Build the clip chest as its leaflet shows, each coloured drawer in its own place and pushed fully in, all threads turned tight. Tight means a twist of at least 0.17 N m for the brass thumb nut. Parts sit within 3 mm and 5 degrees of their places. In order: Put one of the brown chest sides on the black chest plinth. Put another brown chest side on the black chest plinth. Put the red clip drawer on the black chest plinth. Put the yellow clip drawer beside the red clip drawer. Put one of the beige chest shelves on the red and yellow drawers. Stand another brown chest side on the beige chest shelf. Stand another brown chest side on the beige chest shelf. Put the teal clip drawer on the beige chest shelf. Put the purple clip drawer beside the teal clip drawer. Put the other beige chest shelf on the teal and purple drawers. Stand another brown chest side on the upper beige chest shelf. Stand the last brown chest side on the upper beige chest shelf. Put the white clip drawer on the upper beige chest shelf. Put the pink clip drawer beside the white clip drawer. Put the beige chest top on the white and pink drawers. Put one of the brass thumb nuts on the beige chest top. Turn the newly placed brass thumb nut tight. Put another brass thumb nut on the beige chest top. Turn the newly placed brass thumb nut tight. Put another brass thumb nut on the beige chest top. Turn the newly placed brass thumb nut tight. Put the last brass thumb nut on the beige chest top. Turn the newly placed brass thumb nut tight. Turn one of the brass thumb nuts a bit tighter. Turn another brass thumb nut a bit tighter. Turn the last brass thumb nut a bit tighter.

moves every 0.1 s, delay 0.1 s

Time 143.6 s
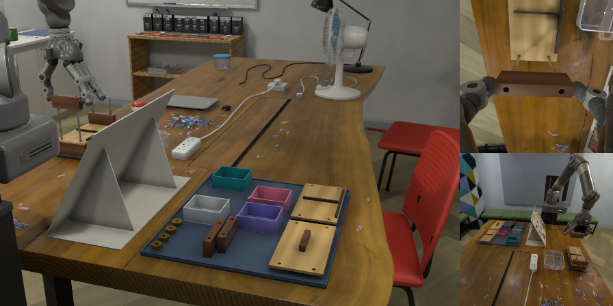C520 R379603645501600498594498466094t500437676i530603673m500555678r470595676e366479565

R500508499
R499508499
R500507500
hold
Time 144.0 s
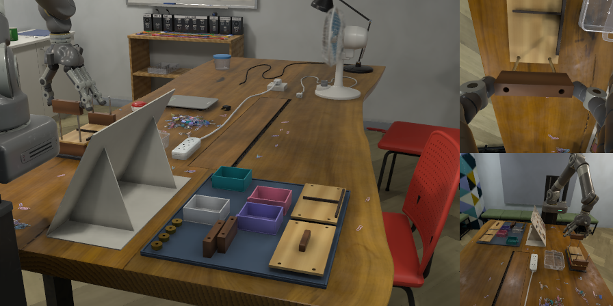C520 R379606644501600498594498466094t500437676i530603673m500555678r470595676e366479566

hold
hold
R500500500
R500501500
R500505500
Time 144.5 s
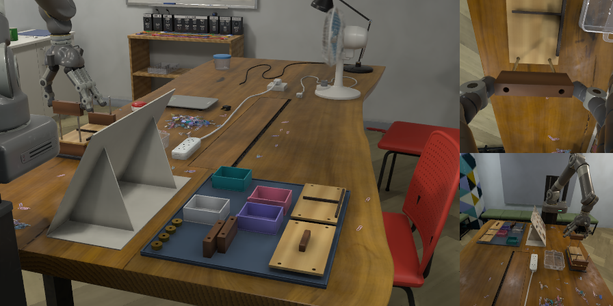C520 R379607645501600498594498466094t500437676i530603673m500555678r470595676e366480566

R500510499
R500518499
R500525500
R500528501
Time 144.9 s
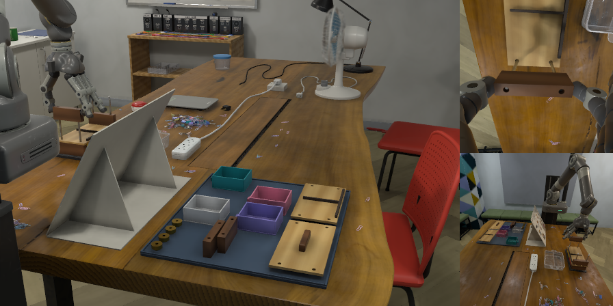C520 R379614645501600498594498466094t500437676i530603673m500555678r470595676e365483570

R500528500
R500525499
R500521500
R501516500
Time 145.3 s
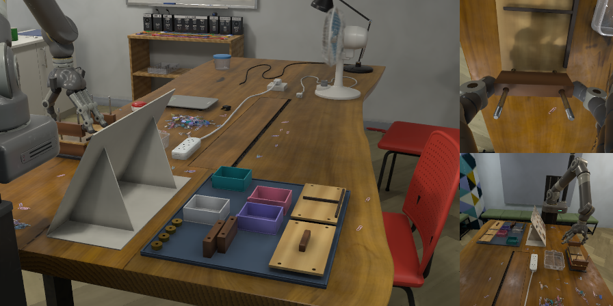C520 R379626645501600498594498466094t500437676i530603673m500555678r470595676e364488576

R500510500
R500505499
hold
hold
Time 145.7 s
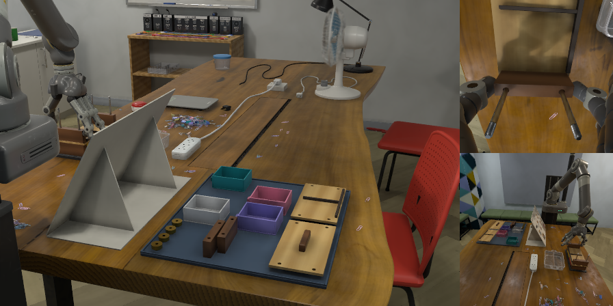C520 R379628645501600498594498466094t500437676i530603673m500555678r470595676e364489577

Rt500509502m500482500r500499501
Rt500501503i500501499m500496502r500498501
Rt500489504i500495502m500512504r500497502
Rt500476501i500490504m500531501r500496502
Rt500474498i500493502
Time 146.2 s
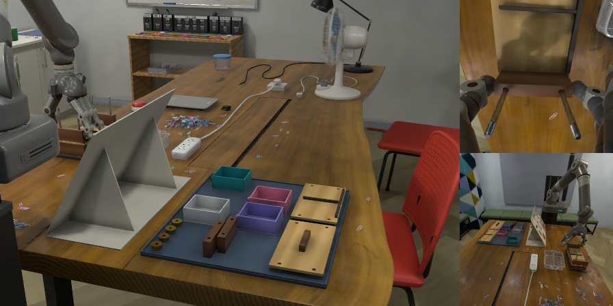C520 R379629645501600498594499466115t500428679i530594678m500566682r470593677e364489577

Ri500495501
Ri500497499m500511497
Rt500495498i500501498
Rt500497499
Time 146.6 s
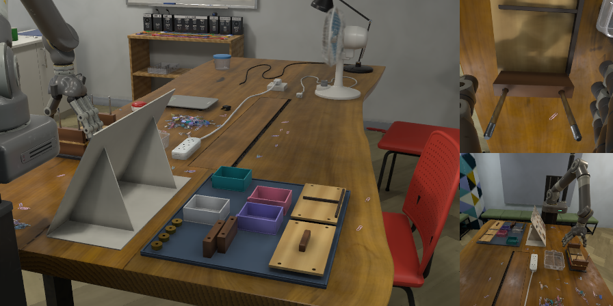C520 R379629644501600498594498466152t500409676i530588679m500588678r470591678e364489577

R500496500t500507500i500494499m500492500r500491500
R500489500t500512500i500489500m500488500r500487500
R500477500t500512500i500489500m500488500r500488500
R500464500t500509499i500490499m500490499r500489499
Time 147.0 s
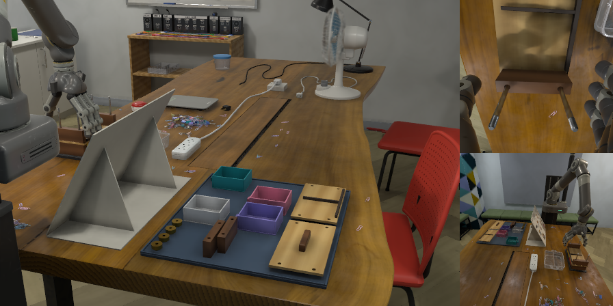C520 R379625645501600498594498466139t500417677i530581679m500580679r470580678e365488576

R502454499t500507500i500490500m500489500r500489500
R504449498t500507500i500489500m500489500r500489500
R514452494t500507500i500488500m500488500r500488500
R528461488t500507500i500489500m500488500r500488500
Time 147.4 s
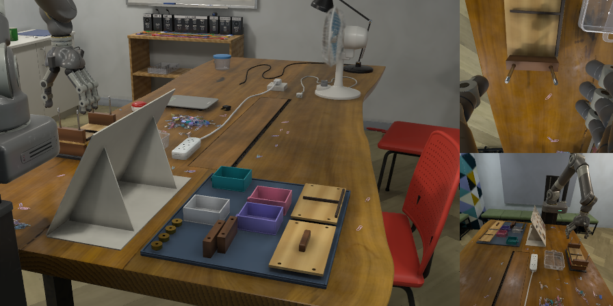C520 R381602643501600499594499466116t500426676i530567678m500565678r470566678e367477563

R539470483t500507500i500489500m500488500r500488500
R544474481t500508499i500489500m500488500r500488500
R544476481499499499500t500509499i500489500m500488500r500488500
R545477480t500510500i500488500m500488500r500488500
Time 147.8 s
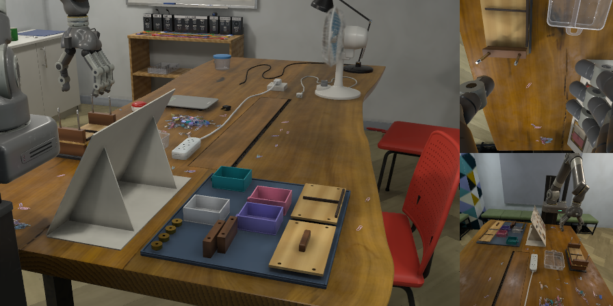C520 R400590635501600499594498466093t500435676i530554678m500551678r470552678e375471554

R546477480t500510500i500488500m500488500r500488500
R545477480t500511500i500488500m500488500r500488500
R545478480t500511500i500488500m500488500r500488500
R545478480t500510500i500488500m500488500r500488500
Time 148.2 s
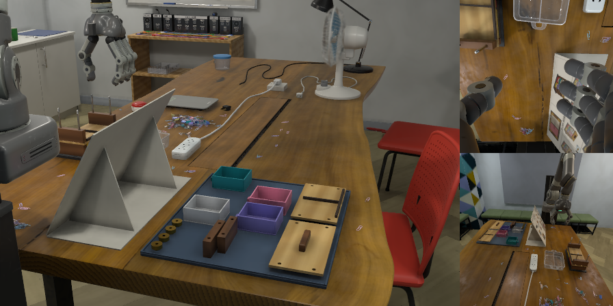C520 R420580626502600499594498467068t500446676i530540678m500537678r470538678e381467547

R546479480499500499500t500512500i500488500m500488500r500488500
R547482480t500512500i500487500m500488500r500488500
R548487480t500512500i500487500m500489500r500489500
R548493479500499499500t500512500i500494500m500494500r500495500
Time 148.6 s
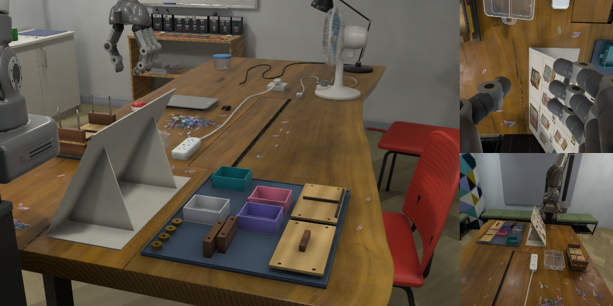C520 R441572617502600498594497467042t500458676i530526678m500524678r470524678e387466543

R549497478t500512500i500494500m500496500r500495500
R550498478t500513500
R550499478t500513500
R549501478500500499500t500502499i500497499m500498499r500498499
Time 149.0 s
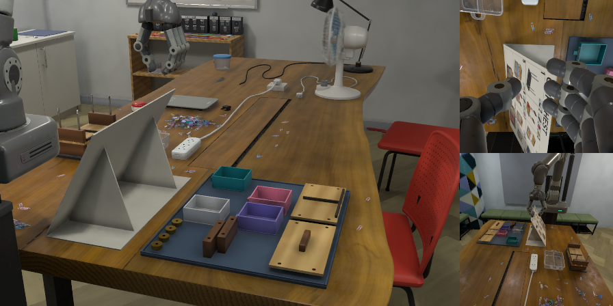C520 R463571607503600498595497468025t500472676i530520678m500520678r470520678e393467545

R549501478t500507497i500495498m500495498r500496498
R549501478500500499500t500502500i500499500m500499500r500499500
R549504478t500508498i500497499m500497499r500497499
R548510479t500512497i500496499m500496499r500495499
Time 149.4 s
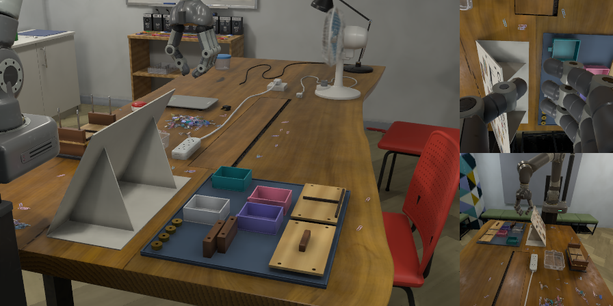C520 R484572597503600498595496468018t500477675i530518678m500518678r470518677e403471549

R544519481500499499500t500501501i500502501m500502501r500502501
R539530483t500500501i500501500m500501500r500501500
R534538485t500496502i500504501m500504501r500505501
R530543487
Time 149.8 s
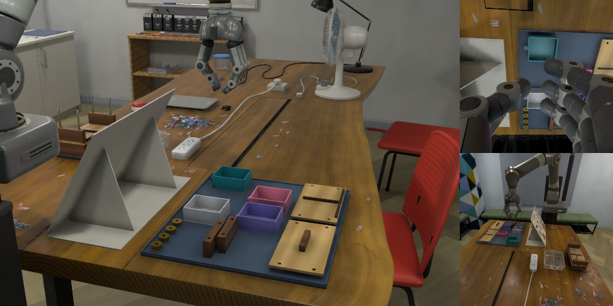C520 R502584590503600498595496469014t500480675i530518678m500518677r470518677e415478555

R527545488501500498500t500498501r500502501
R525545489
R521547490
R515551494
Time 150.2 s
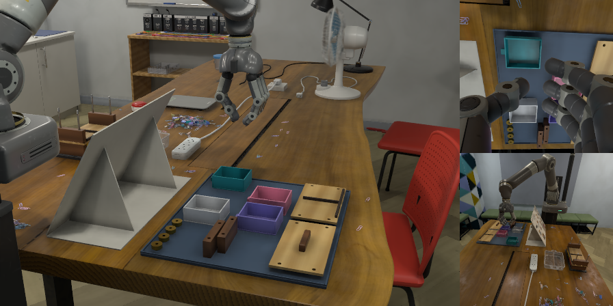C520 R514604584504600498595496469017t500478676i530519678m500519678r470520678e428488560

R508552497
R502549500
R499540500
R498527501500500499500
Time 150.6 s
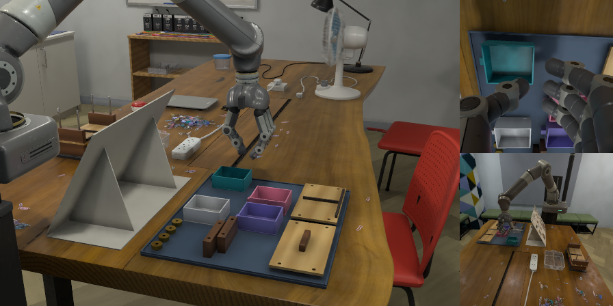C520 R516625583504600498595496469017t500478676i530519678m500519678r470520678e436498564

R498514501
R499505501
hold
hold
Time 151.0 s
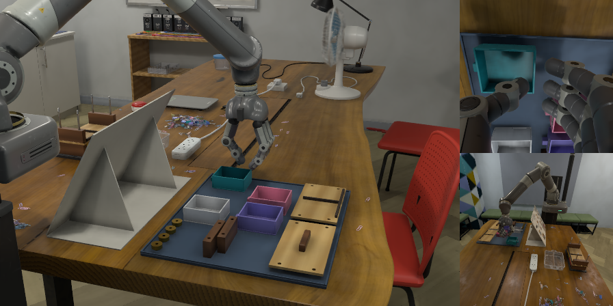C520 R516629584505600498595495469017t500478676i530519678m500519678r470520678e437500565

R500506500
R500514500
R500520500
R500521501
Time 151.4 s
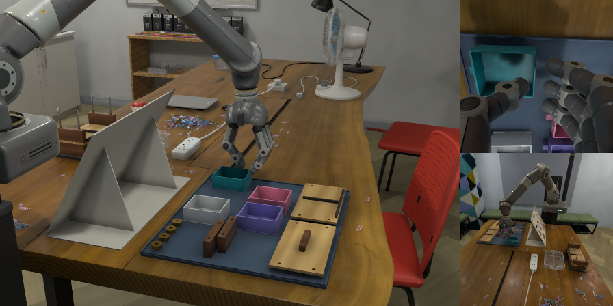C520 R516634584505600498595495469017t500478676i530519678m500519678r470520678e438503566

R499518500
R500513500
R500506500
hold
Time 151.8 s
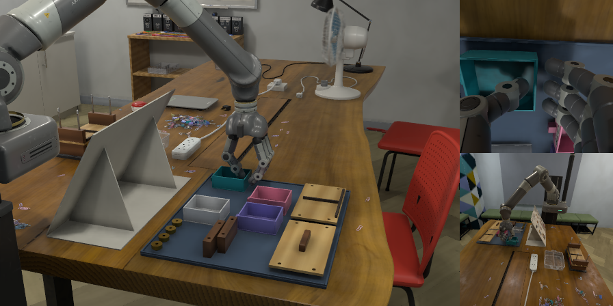C520 R516641584505600498595495469017t500478676i530519678m500519678r470520678e440506567

hold
R500500500
Rt500504500i500496500m500497500r500495500
Rt500505500m500496500
Rt500505500i500495500r500494500
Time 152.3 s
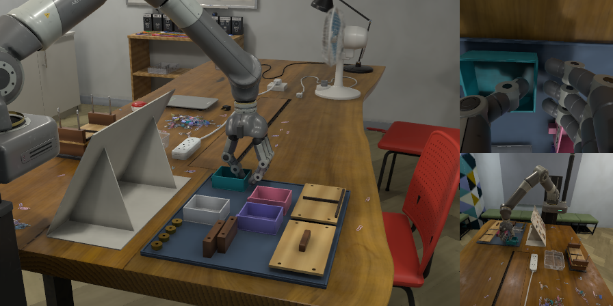C520 R516641584505600498595495469015t500480676i530518678m500518678r470518678e440506567

Rt500505500i500495500m500496500r500494500
Rt500505500i500495500m500496500r500494500
Rt500505500i500495500m500496500r500494500
Rt500505500i500495500m500496500r500495500
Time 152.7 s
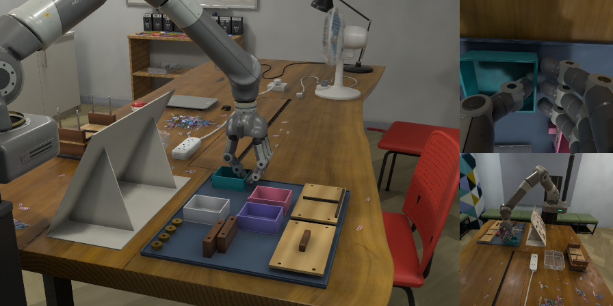C520 R516640584505600498595495469005t500485676i530512678m500513678r470511678e440506567

Rt500501500i500495500m500496500r500499499
Ri500499500m500496500r500499499
Rt500502499i500499499m500501500r500498499
Rt500509496i500496498m500498499r500494498
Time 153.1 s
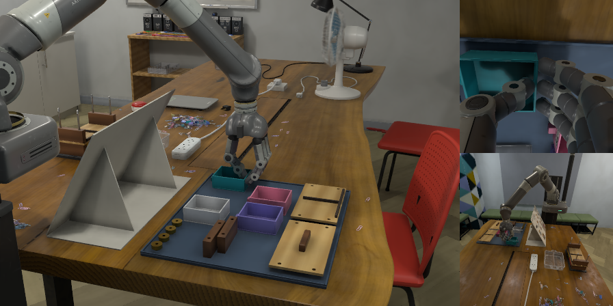C520 R516640584505600498595495469001t500486676i530510678m500510678r470510678e440506567

Rt500516493i500492497m500495497r500491497
R499499500t500520490i500489495m500491496r500488495
R500493500t500519491
R500484500
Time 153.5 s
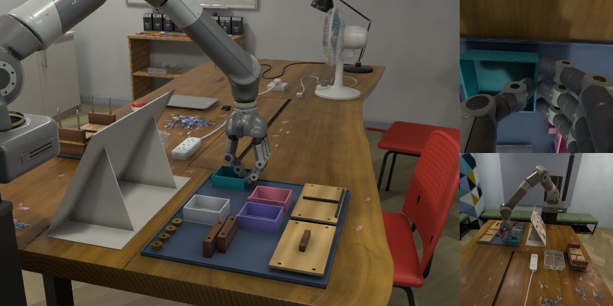C520 R516640584505600498595495469000t500488676i530509678m500509677r470509678e440506567

R500470500
R500457500
R500449500
R500447500
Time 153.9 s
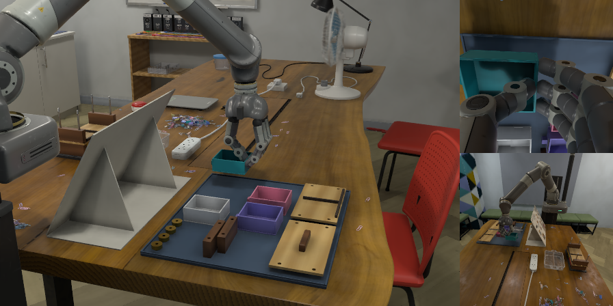C520 R516625584505600499595494469000t500488676i530509678m500509677r470509678e436499565

R499446500
R498446501
R493447506
R487449511
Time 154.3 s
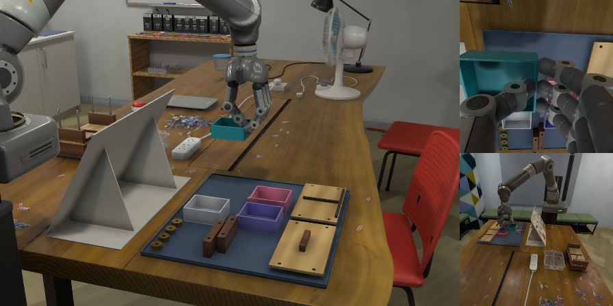C520 R515601584505600499595494469000t500488675i530509678m500509677r470509678e428488560

R480452515
R476455518
R474456520
R473458522
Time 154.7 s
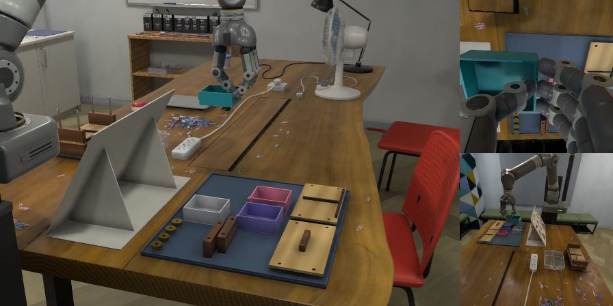C520 R505578592506600499595494469000t500488675i530509678m500509677r470509678e415478555

R468466525
R463476528
R459487531500501501500
R458495533
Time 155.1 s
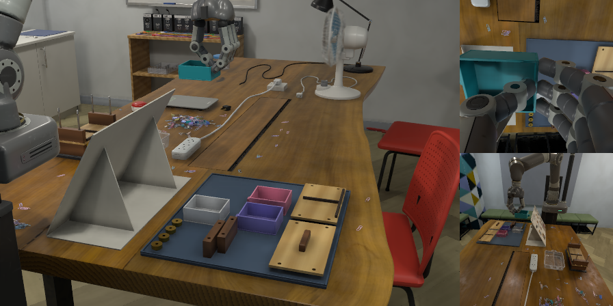C520 R489567604505600499595495468000t500488675i530509678m500509677r470509678e405473553

R457499533
R457500533
R457503533
R457507532
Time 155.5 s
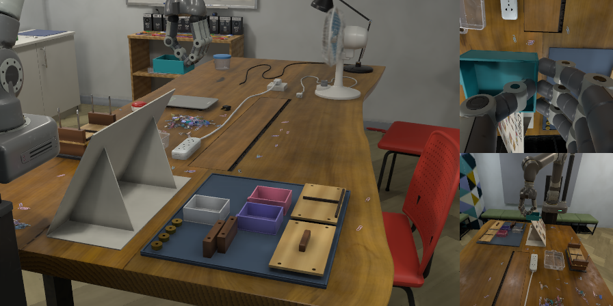C520 R470567619505600499595495468000t500488675i530509678m500509677r470509678e397472554

R458512532
R459515532500501501500
R459517531
R459518531e483508516
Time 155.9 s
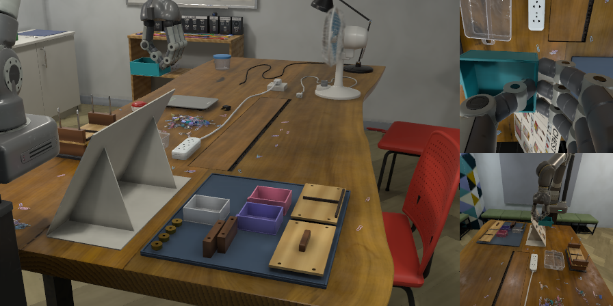C520 R451573633504600498594495467000t500488675i530509678m500509677r470509678e391474560

R459518530
R459519531
R460519531
R460518531
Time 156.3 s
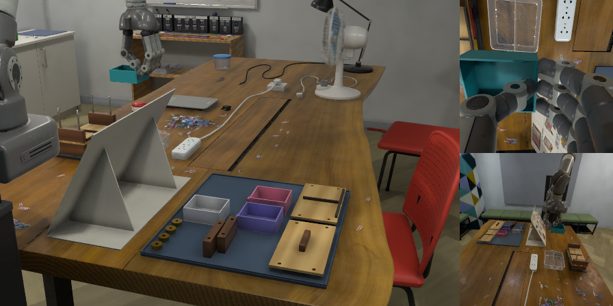C520 R433582647504600498594495467000t500488675i530509678m500509677r470509678e384479568

R460519530500501500500
R460519530
R460520530501500500500
R461520530
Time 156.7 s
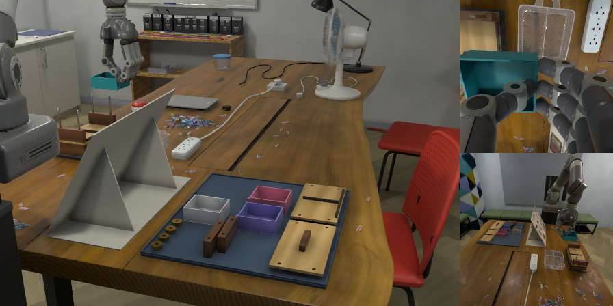C520 R415591660505600497594495466000t500488675i530509678m500509677r470509678e377487576

R463519528
R466517526
R475512519
R485507511
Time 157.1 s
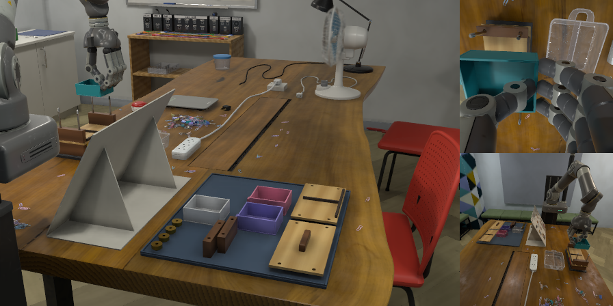C520 R401598671505600498594495466000t500488675i530509678m500509677r470509678e372495584

R494503504
hold
hold
hold
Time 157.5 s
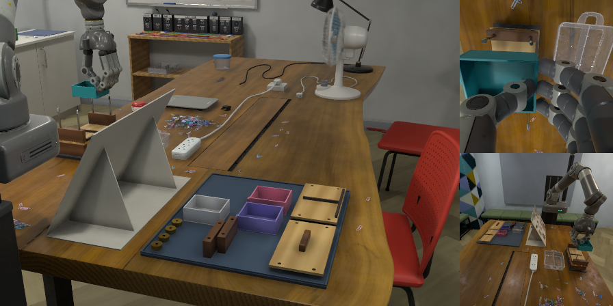C520 R399599673505600498594495466000t500488675i530509678m500509677r470509678e371496584

R500500500500501500500
R500501500
R500507499
R499514499500499499500
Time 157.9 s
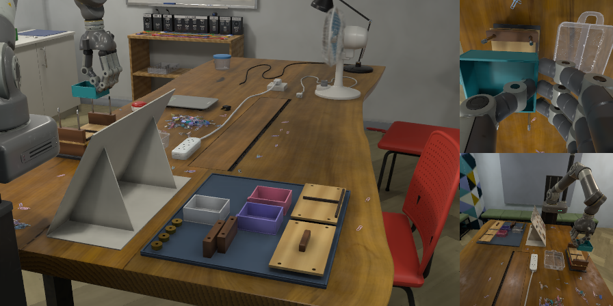C520 R399599673505600498594495466000t500488675i530509678m500509677r470509678e371496584

R499525499
R499534499
R500535500
R501530500
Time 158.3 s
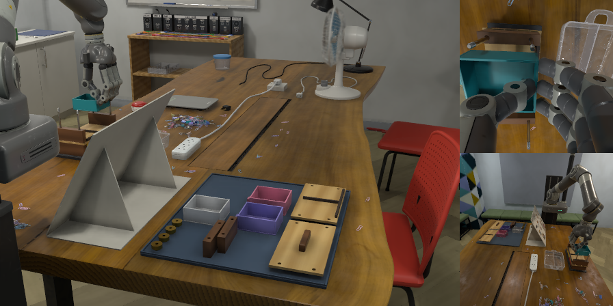C520 R399613672506600498594494466000t500488675i530509678m500509677r470509678e370502588

R501525501
R501521502501500500500
R501518502
R500515501
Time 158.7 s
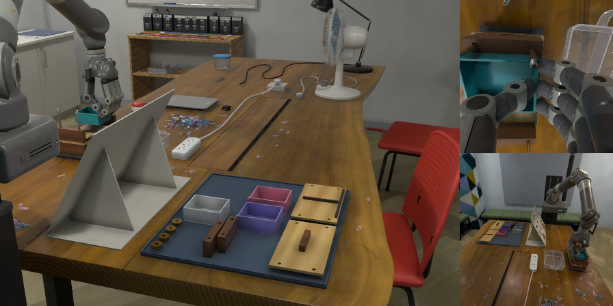C520 R399623673506600498594494466000t500488675i530509678m500509677r470509678e370506591

R501512500
R502509500
R503506500
R503502499
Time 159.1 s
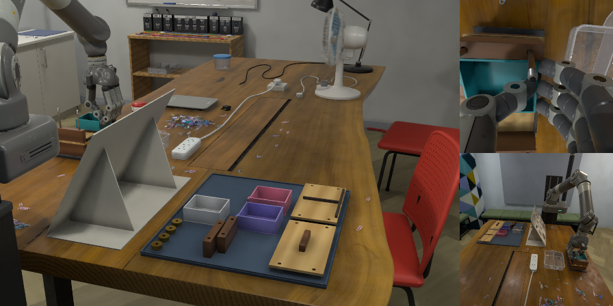C520 R400628673506600498594494466000t500488675i530509678m500509677r470509678e371508592

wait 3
Rt500509496i500495498m500496498r500495498
Rt500499500i500499500m500499500r500499500
Rt500498500i500502500m500502500r500502500
Rt500498500i500503500m500503500r500503500
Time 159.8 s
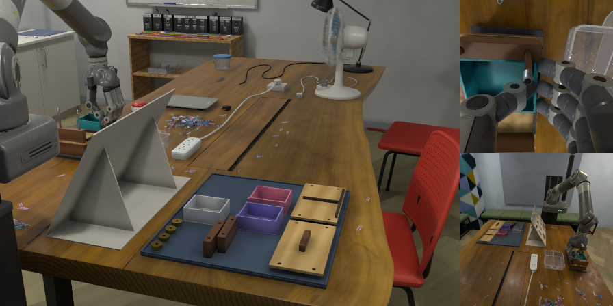C520 R400628672506600498594494466000t500486676i530509678m500509677r470509678e371508592

Rt500497500i500504500m500504500r500504500
Rt500493500i500508500m500508500r500509500
Rt500493500i500508500
Rm500506501
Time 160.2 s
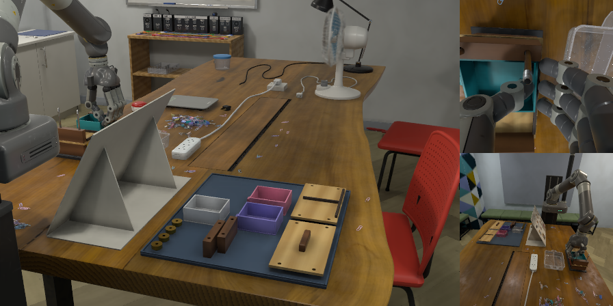C520 R400628673506600499594494466009t500482676i530515678m500515677r470515678e371508592

Rr500503500
hold
hold
R500499500
R500495500
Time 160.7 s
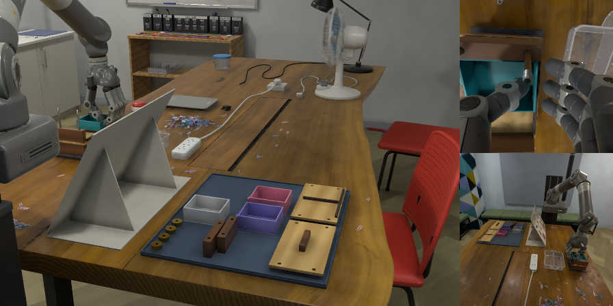C520 R400628673506600498594494466017t500478676i530519678m500519678r470519678e371508592

R500489500
R500478500
R500464500
R502453498
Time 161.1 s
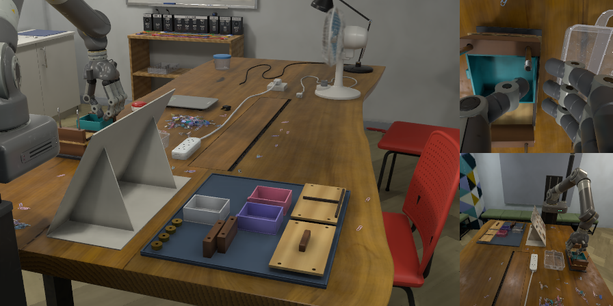C520 R400618673506600499594494466018t500478676i530519678m500519678r470519678e371503589

R505449494
R513454486
R524465474
R531474466
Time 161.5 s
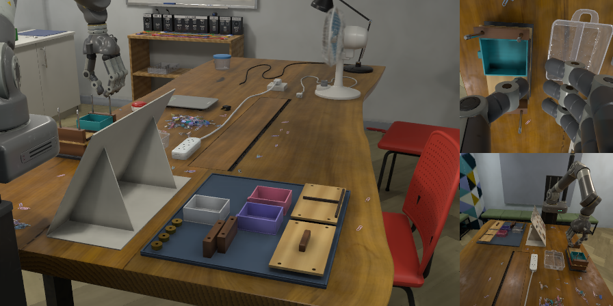C520 R404600668506600499594494466018t500478676i530519678m500519678r470519678e372495583

R534478463
R534480462
R534481462
R534481462
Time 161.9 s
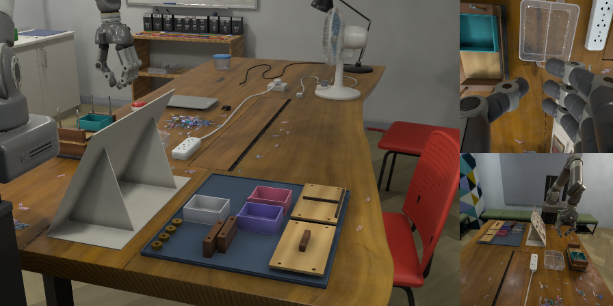C520 R421589649506600499594495466018t500478676i530519678m500519678r470519678e378480568

R534481462
R534481462499499500500
R534481462
R535482462
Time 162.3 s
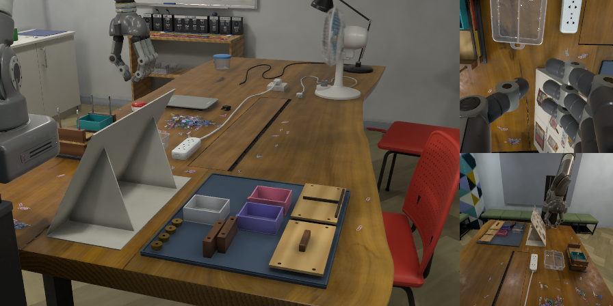C520 R436581632505600499594495467018t500478676i530519678m500519678r470519678e384472557

R534482463
R534483462
R535485461
R536489461
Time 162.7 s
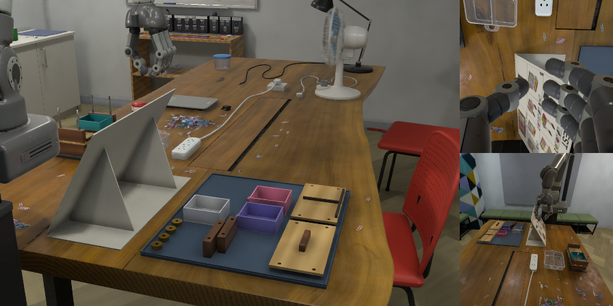C520 R449574618505600499594495467018t500478676i530519678m500519678r470519678e387468549

R535493461
R536496460499500500500
R536500459
R536504460
